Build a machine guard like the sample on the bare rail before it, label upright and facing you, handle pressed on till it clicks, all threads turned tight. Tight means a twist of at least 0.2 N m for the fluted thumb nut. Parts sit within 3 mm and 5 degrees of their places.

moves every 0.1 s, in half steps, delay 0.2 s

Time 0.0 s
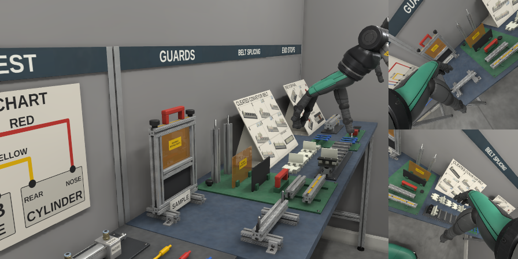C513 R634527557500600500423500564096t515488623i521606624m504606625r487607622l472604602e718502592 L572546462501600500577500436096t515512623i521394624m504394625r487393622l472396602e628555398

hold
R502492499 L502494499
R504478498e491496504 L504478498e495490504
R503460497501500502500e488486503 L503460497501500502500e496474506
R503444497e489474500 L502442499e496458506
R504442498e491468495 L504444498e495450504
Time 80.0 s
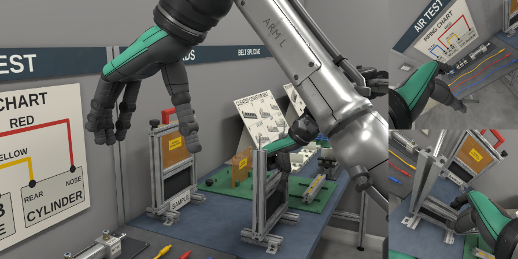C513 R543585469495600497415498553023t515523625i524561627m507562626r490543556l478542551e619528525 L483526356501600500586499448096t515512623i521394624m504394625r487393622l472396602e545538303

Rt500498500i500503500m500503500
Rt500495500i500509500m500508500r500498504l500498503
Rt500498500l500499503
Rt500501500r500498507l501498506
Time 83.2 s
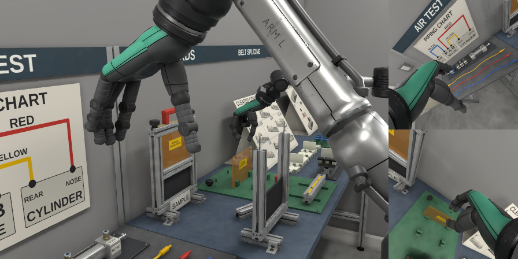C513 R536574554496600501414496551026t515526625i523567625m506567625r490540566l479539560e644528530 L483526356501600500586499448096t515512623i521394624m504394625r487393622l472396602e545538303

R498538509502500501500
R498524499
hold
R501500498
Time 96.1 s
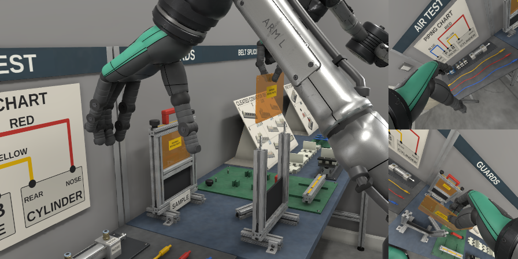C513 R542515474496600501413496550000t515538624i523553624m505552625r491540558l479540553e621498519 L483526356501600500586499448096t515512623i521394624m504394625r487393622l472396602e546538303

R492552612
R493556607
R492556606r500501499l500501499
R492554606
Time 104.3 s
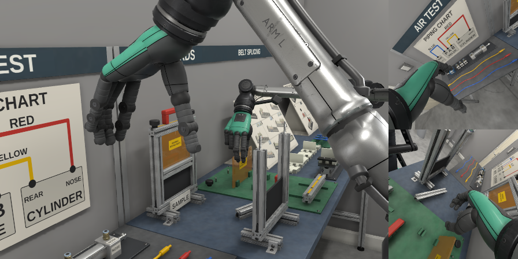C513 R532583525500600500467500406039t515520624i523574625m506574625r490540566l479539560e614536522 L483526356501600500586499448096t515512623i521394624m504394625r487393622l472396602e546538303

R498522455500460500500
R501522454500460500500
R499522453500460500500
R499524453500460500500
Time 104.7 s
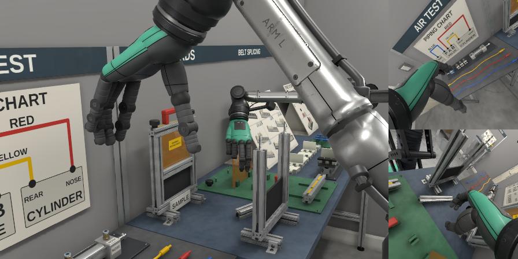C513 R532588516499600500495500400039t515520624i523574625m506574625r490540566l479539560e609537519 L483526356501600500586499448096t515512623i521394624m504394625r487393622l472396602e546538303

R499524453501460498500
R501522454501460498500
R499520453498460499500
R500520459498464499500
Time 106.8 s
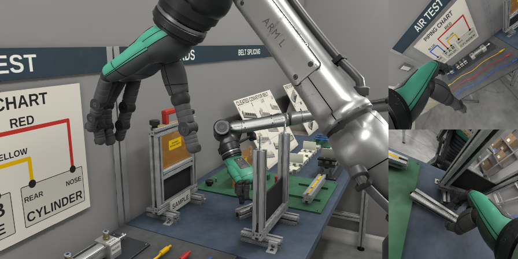C513 R532609492499600500554501416039t515520624i523574625m506574625r490540566l479539560e596546507 L483526356501600500586499448096t515512623i521394624m504394625r487393622l472396602e546538303

R498508512500502500500i501501500
R496502517500512500500
R492500522500522500500
R489498527500530500500
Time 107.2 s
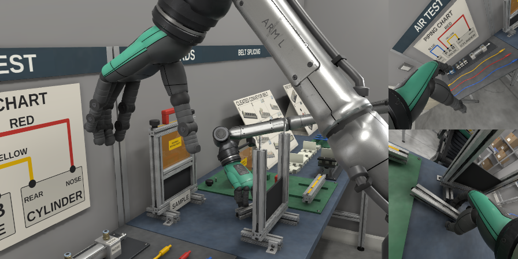C513 R531613493500600500554500416039t515520624i523573625m506574625r490540566l479539560e595547506 L483526356501600500586499448096t515512623i521394624m504394625r487393622l472396602e546538303

R488498531500534500500
R490498535500536500500
R491498537499538502500e516494518
R494498536500536503500
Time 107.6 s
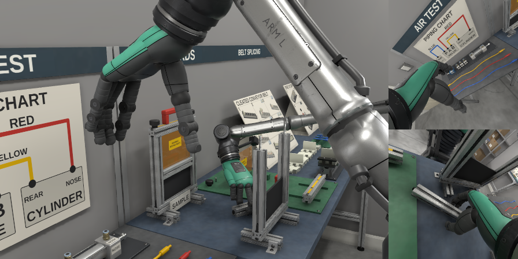C513 R530613498500600500537500407040t515520624i524574625m506575625r490540566l479539560e596548506 L483526356501600500586499448096t515512623i521394624m504394625r487393622l472396602e546538303

R495498532502530501500
R498500519500518500500
hold
hold
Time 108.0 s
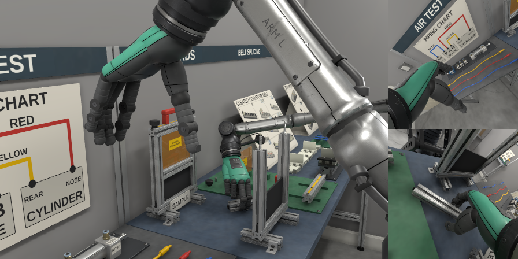C513 R528613505499600501514501401040t515520624i524574625m506575625r490540566l479539560e599547510 L483526356501600500586499448096t515512623i521394624m504394625r487393622l472396602e546538303

hold
hold
R504498495503498500500
R506498492505498497500
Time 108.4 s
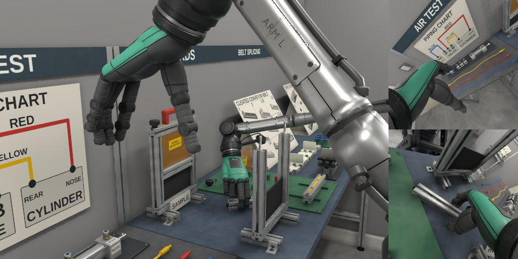C513 R528613506500600500511500401040t515520624i524574625m506575625r490540566l479539560e599547510 L483526356501600500586499448096t515512623i521394624m504394625r487393622l472396602e546538303

R512500489507496495500
R516500490507496495500
R525500494
R530498501
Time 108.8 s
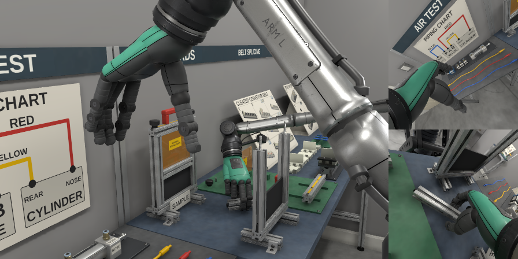C513 R529613505502600504513503401040t515520624i524574625m506574625r490540566l479539560e600547511 L483526356501600500586499448096t515512623i521394624m504394625r487393622l472396602e546538303

R533498503
R529498503
R520498501
hold
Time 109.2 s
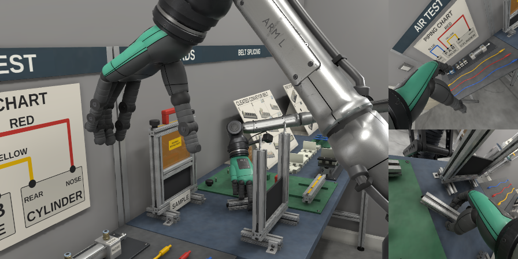C513 R535613505502600505513505401040t515520624i524574625m506574625r490540566l479539560e606547515 L483526356501600500586499448096t515512623i521394624m504394625r487393622l472396602e546538303

hold
hold
hold
Rt500503500i500498500m500497500
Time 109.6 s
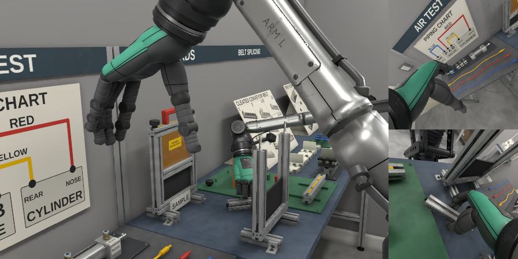C513 R537612505502600505513505401040t515520624i524574625m506574625r490540566l479539560e609547517 L483526356501600500586499448096t515512623i521394624m504394625r487393622l472396602e546538303

Rt500505500i500496500m500495500
Ri500496500m500495500
Rt500504500i500496500m500495500
Rt500504500i500496500m500495500
Rt500504500i500496500m500495500
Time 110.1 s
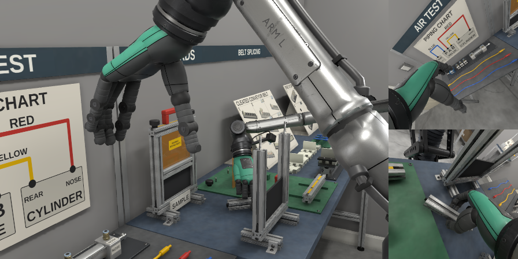C513 R537612505502600505513504401031t515524624i524570625m506569625r490540566l479539560e609547517 L483526356501600500586499448096t515512623i521394624m504394625r487393622l472396602e546538303

Rt500499500i500496500m500495500
Ri500496500m500498500
Ri500496500m500501500
Ri500496500m500501500
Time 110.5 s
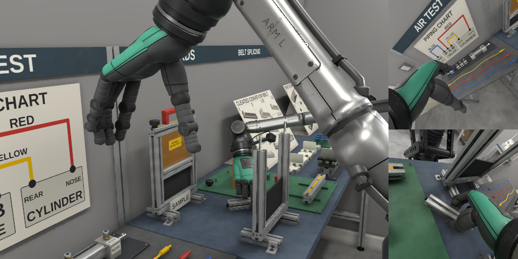C513 R537612505502600505513504401024t515525624i524565625m506564626r490540566l479539560e609547517 L483526356501600500586499448096t515512623i521394624m504394625r487393622l472396602e546538303

Ri500498500
Rt500506499i499498499m500496499l500500499
Rt501512498i499497499m500494498r500500498l500500498
Rt501516496i499494498m500493497r500500497l501500497
R500496500r500500497
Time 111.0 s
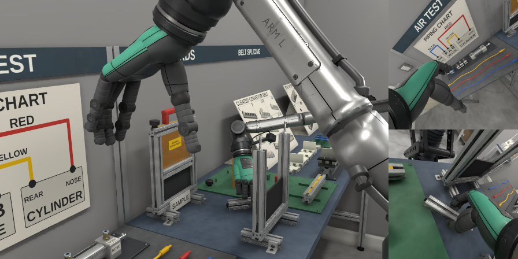C513 R537612505502600505513504401024t515524624i524562625m506564625r490540566l479539560e609547517 L483526356501600500586499448096t515512623i521394624m504394625r487393622l472396602e546538303

R500482500i499492498m499493498r500500497l501501497
R500464500500502500500t501513497r500500497
R499450504500510500500r500500497l500500498
R498444506502520501500r500500497l500500498e521474519
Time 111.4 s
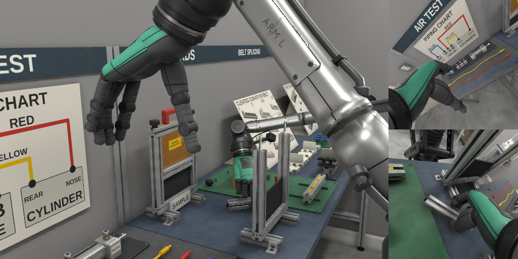C513 R537611505503600505513504401019t515528624i524562625m506562625r490540562l479539556e609547517 L483526356501600500586499448096t515512623i521394624m504394625r487393622l472396602e546538303

R497438510502530501500e528470523
R496432512502538501500r499501498l500501498
R494430513500542503500
R494430513500542503500
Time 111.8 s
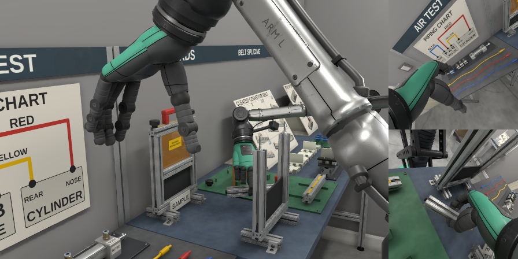C513 R536601506503600505501505400019t515528624i524561625m506562625r491540559l479540554e612542520 L483526356501600500586499448096t515512623i521394624m504394625r487393622l472396602e546538303

R494430513500540503500r500501499l500501499
R494428513500540503500
R495428509500542503500e534468515
R497426507502542501500r500501499l500501499
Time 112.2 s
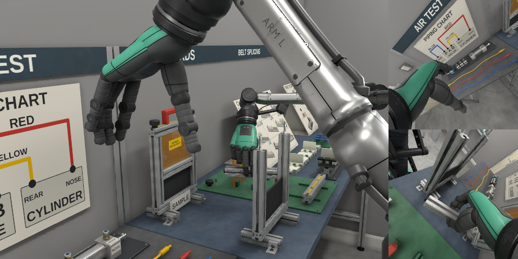C513 R535587508502600505473505404019t515528624i524561625m506562625r490541557l478541552e619537524 L483526356501600500586499448096t515512623i521394624m504394625r487393622l472396602e546538303

R499426502502542501500
R500424497500542503500
R499422494500542503500m500494497r500502499
R501420493500540503500
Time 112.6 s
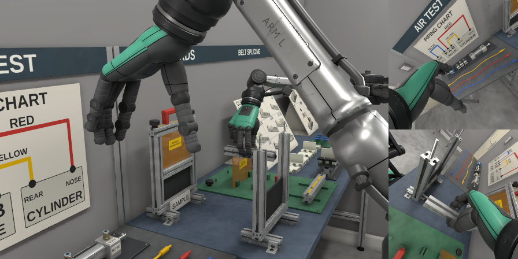C513 R534573510503600505447506416019t515528624i524561625m506562625r490542556l478542551e625531527 L483526356501600500586499448096t515512623i521394624m504394625r487393622l472396602e546538303

R500422490502540501500
R502422488502542501500e519462502
R502422488502542501500
R503422487500542503500
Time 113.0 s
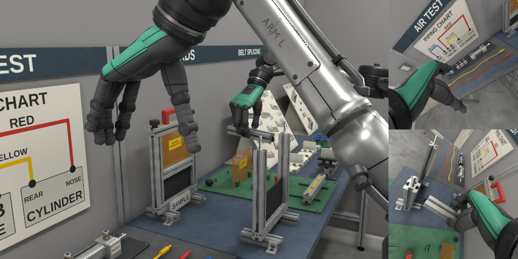C513 R534557509502600505425505434019t515528624i524561625m506562625r490543555l478542551e630526528 L483526356501600500586499448096t515512623i521394624m504394625r487393622l472396602e546538303

R504432483500542503500
R504442475500542503500
R507458462502542501500
R510470452502542501500
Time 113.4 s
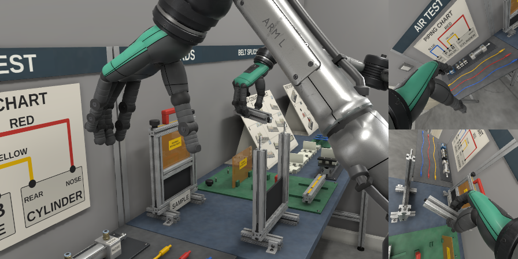C513 R535543506502600505409504459019t515528624i524561625m506562625r490543555l478542551e633519528 L483526356501600500586499448096t515512623i521394624m504394625r487393622l472396602e546538303

R512484443502542501500
R515492440500542503500
R514496437500542503500e491472493
R514496437500542500500
